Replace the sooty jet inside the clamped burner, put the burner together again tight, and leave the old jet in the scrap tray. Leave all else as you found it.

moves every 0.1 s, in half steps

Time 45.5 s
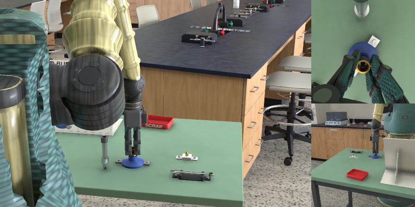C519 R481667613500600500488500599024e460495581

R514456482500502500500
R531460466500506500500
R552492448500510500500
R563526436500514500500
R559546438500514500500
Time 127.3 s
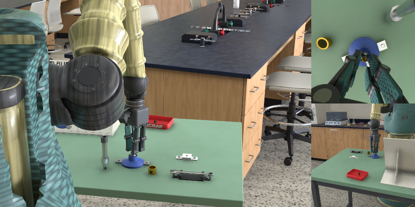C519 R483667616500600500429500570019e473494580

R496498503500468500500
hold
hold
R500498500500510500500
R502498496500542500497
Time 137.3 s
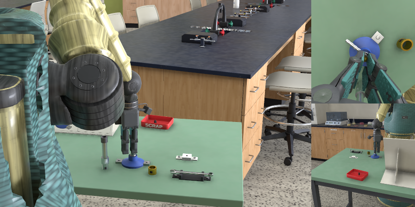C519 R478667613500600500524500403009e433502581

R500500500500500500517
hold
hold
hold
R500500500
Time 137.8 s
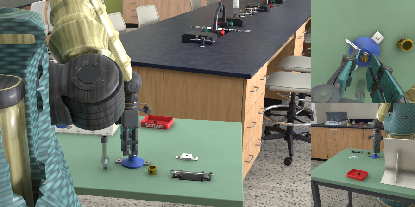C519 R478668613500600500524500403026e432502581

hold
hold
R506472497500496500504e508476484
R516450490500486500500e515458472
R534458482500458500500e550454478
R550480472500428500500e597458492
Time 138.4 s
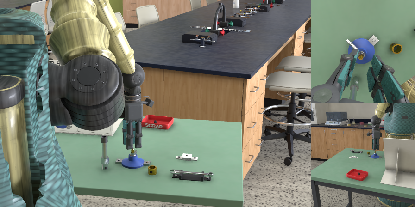C519 R481661611500600501533500406030e438495577

R557494473500414500500e622462495
R557500473498410499500e623472494
R552500473498410499500e617480491
R550500472500410500500e610486487
R552502473500410500500e605490484
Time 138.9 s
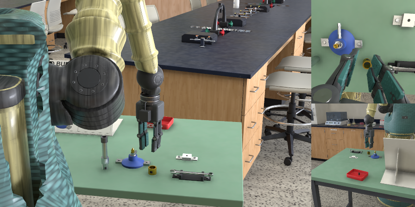C519 R497660603500600500595500469030e472487574

R554506474500410500500e594494483
R554506474500412500500e572498488
R551504475501414498500e555500490
R550502474501412498500e559500486
R551504475500412500500
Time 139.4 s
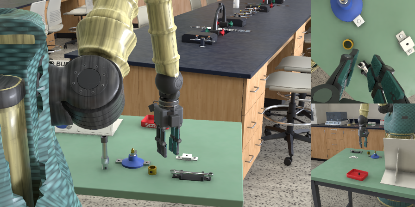C519 R512661596500600500585500552030e494487570

R551508475500412500500
R551510475500414500500
R545510478501426498500
R537512481501438498500
R529516483501458498500
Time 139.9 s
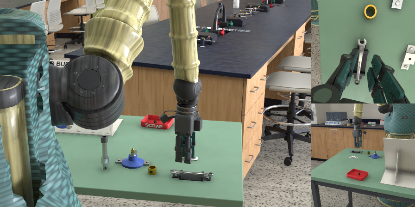C519 R526664589500600500527500596030e509489566

R522518489500476500500
R513516493498490499500
R504512497
R498506499
hold
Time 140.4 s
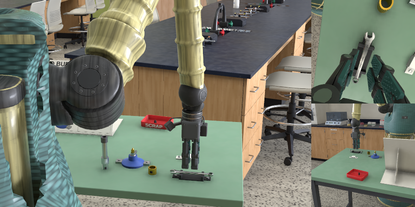C519 R529668588500600500516500599030e513492568

hold
R500516500e503514511
R503530499e510528521
R503532499e513528518
R502522501e512520511
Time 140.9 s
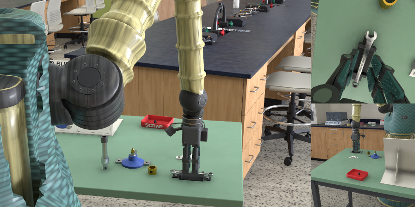C519 R530673588500600500516500599030e514496571

R500514500e507514508
R498508499e503510506
R498504499e501506503
Re500502500
hold
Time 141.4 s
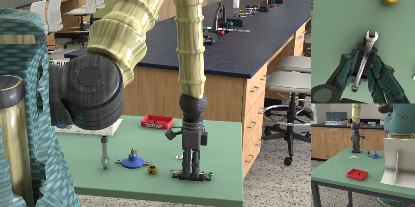C519 R530676587500600500516500599030e515499572

R500500500500498500470
hold
hold
R498498499
hold
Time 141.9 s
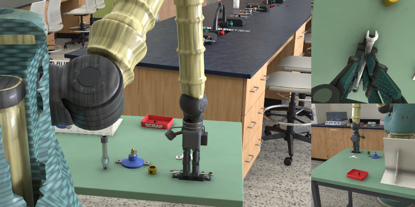C519 R530676587500600500515500599011e515499572

hold
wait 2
R495470506e471476494
R485444519500498500500e433456495
R462448552500492500500e400468516
R441470584500486500500e387494536
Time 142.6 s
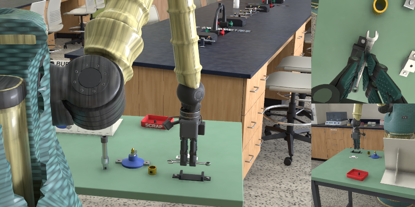C519 R526667593500600500513500599011e503492573

R431492599500484500500
R428506596500486500500
R428506573502488501500
R430504547502490501500
R444504521502494501500
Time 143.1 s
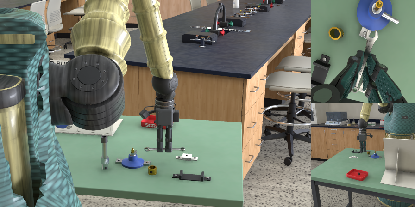C519 R506667615500600500500500600011e476497582

R462504503
R478502495
R485500494
hold
hold
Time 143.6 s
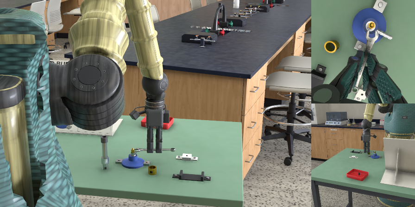C519 R500668615500600500499500600011e473497582

hold
hold
hold
hold
R496500498
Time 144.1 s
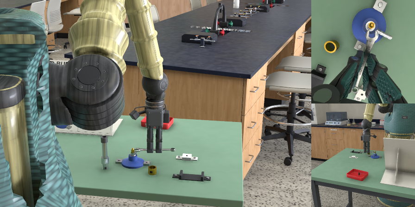C519 R500668615500600500499500600011e473497582

R494500495
R494500495
R493498496
R494498499
R494500499
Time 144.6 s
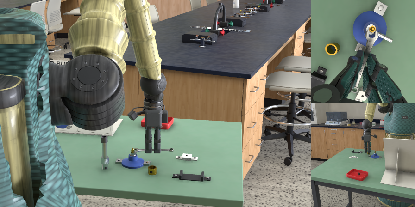C519 R498668614500600500499500600011e472496582

R492500498500500500500
R492500498
R493498496
R493498496
R495500497
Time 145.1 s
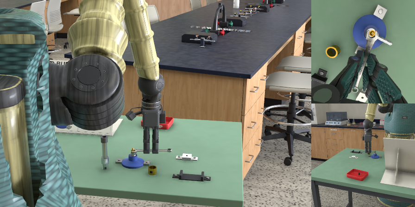C519 R497668614500600500499500600011e471496582

R496500498
hold
hold
R498498495500510500500
R499498488500520500500
R497498487500522500500
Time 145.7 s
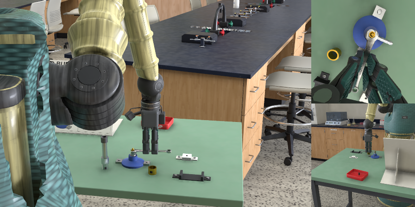C519 R496668613500600501507499600011e471496582

R497498487500524500500
R497500487499524502500
R497500487499524502500
R496500487500524500500
R496500487500524500500
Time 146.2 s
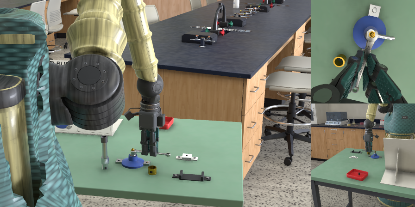C519 R496668609500600500528500596011e469495581

R497500489500518500500
R497500494499512502500
R498500495499510502500
R498498495500508500500
R497498496500508500500
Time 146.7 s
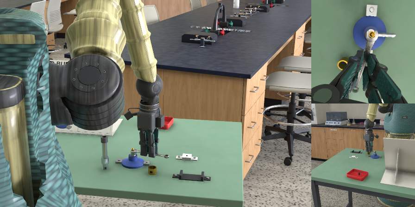C519 R495668608500600500538500592011e467495581

R497500496
R499500497502504501500
R499500497502504501500
R499498497500504500500
R499498497500504500500
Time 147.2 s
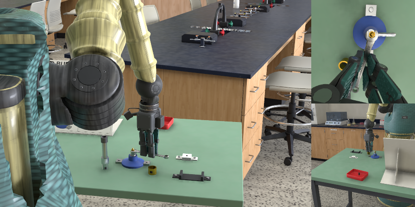C519 R495668608500600500541500591011e467495581

R499498497500504500500
R497500496502506501500
hold
R499498497500504500500
R499498497500504500500
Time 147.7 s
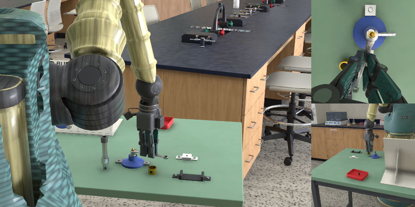C519 R495668607500600500543500590011e467495581

R499498497500504500500
R497498496500506500500
R497498496500508500500
R497498494500510500500
R497498494500512500500
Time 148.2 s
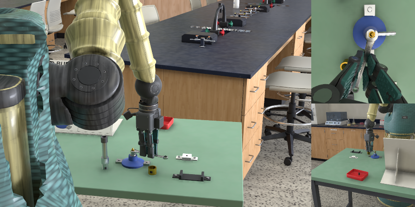C519 R495668607500600500546500589011e466495581

hold
R498498499500500500500
hold
hold
hold
hold
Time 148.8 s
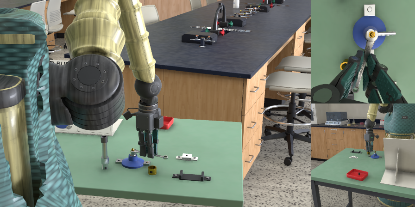C519 R495668607501600500546500589011e466495581

R500498500500496500500
R503498504500490500500
R508498502500492500500
R514498498
R527496496
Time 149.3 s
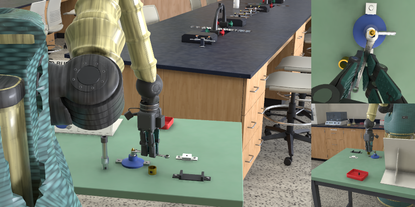C519 R496668607501600500541500591011e467495581

R538496492
R552494486500494500500
R565490475500490500500
R578490457500484500500
R587494441500478500500
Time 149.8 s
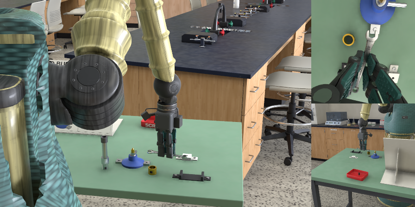C519 R513666601501600500534500594011e484493578

R585506436499476502500
R576516440499478502500
R552528457500484500500
R525534477499490497500
R509532491499496497500
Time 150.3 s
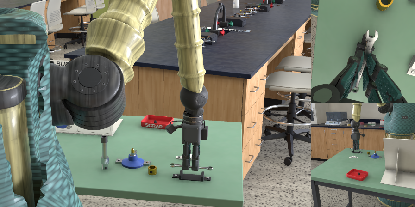C519 R530672588499600500517500599011e510495572

R501524498
R500514500
R498508499
R498504499
hold
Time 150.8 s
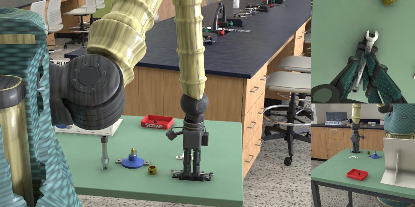C519 R530676587500600500517500599011e514499573

hold
R498500499500500500517
hold
hold
hold
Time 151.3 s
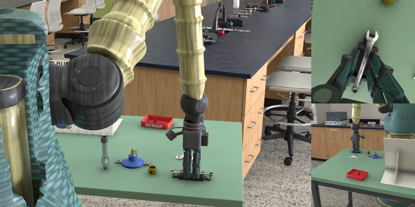C519 R530676587500600500517500599028e514499573

hold
R500500500
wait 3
R493474501500498500514
R480450503500494500500
R447450511500484500500
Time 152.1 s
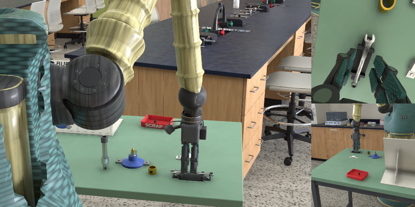C519 R527669588499600500513500599042e509494572

R417464518500474500500
R402480524500470500500
R407492524500470500500
R421502518500474500500
R439506513500480500500
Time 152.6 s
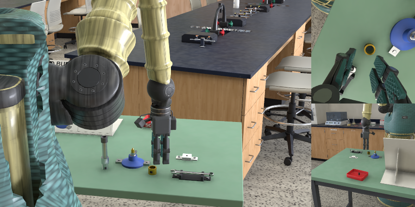C519 R503666594500600500487500599042e489490574

R459512510500488500500
R474516507499494502500
R487516503
R497512501502498501500
R500506500
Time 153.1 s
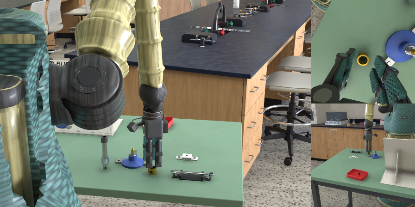C519 R498670595500600500482500598042e486493578

R500500500500500500500
hold
R498500499
hold
hold
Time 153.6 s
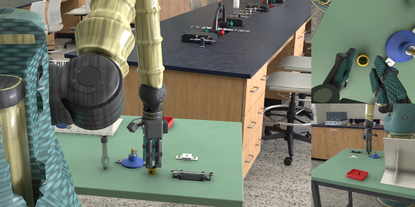C519 R498670595500600500482500598042e487493578

R500516500
R500530500
R502532501
R500524500
R498516499
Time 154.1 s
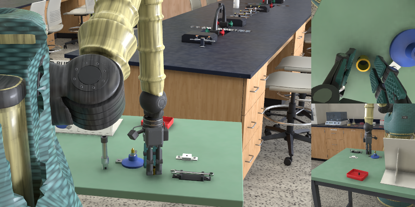C519 R498677595500600500482500598042e490499581

R498508499
R500504500
hold
hold
R498498499500500500478
